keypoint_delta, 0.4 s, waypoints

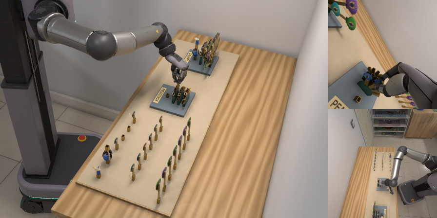R 105 908 1178, -6 99 -16, 92 -1 -39, 0, tips 13 32 104, 14 48 105, 6 38 53, -9 34 50. Base. Camera 1015, 4 67 74, 100 -6 0

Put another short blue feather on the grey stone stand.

R500501500496500501504500497t500496500i500504500m500500500r500501500 B500500500
